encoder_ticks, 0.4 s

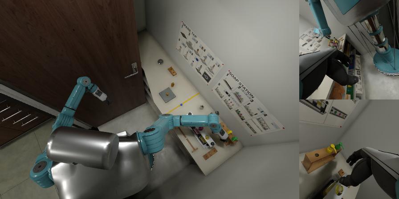R joints 26 19 101 97 -51 -76 34, -36 -696 1040, -3 -1 -100, -83 -55 3, 52, tips 15 13 124, 24 80 125, 7 81 125. L joints 57 1 -51 52 79 -98 -94, 431 4 1070, -2 -2 -100, 71 71 -3, 45, tips 16 -17 125, 24 -76 126, 6 -77 126. Torso joints 522. Base. Camera -44 -221 2169, 34 -8 -94, -28 -96 -2
2342,2265,3200,3146,1463,1186,2431,52,15,13,124,24,80,125,7,81,125,2692,2060,1473,2639,2947,935,974,45,16,-17,125,24,-76,126,6,-77,126,522,0,0,2048

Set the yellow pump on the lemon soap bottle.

2258,2427,3218,2885,1570,1289,2362,52,16,13,124,24,80,125,6,81,125,2692,2060,1473,2638,2947,935,973,44,15,-17,125,24,-76,126,6,-77,126,522,0,0,2048
